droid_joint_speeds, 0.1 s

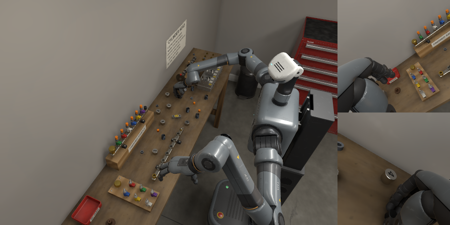R joints 59 72 -71 86 -124 50 -120, 635 -319 16, 0 0 -100, 95 -32 0, 10, tips 17 30 124, 24 57 125, 6 56 125, -13 40 66. L joints -23 75 72 122 95 -103 15, 351 494 382, 0 0 -100, -100 0 0, 96, tips 17 13 122, 29 -106 123, 6 -107 125, -18 -107 121. Torso joints 665. Base. Camera 211 963 1194, 26 -66 -71, -93 -36 0

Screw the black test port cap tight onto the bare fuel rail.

[0.00, 0.00, 0.00, 0.00, 0.00, 0.00, 0.00, 1.00, 0.000, 0.013, -0.003, 0.000, -0.015, -0.001, 0.000, 0.000, 0.000, 0.000, 0.000, 0.000, 0.00, 0.00, 0.00, 0.00, 0.00, 0.00, 0.00, 0.00, 0.000, 0.000, 0.000, 0.000, 0.000, 0.000, 0.000, 0.000, 0.000, 0.000, 0.000, 0.000, 0.000, 0.000, 0.000, 0.00]
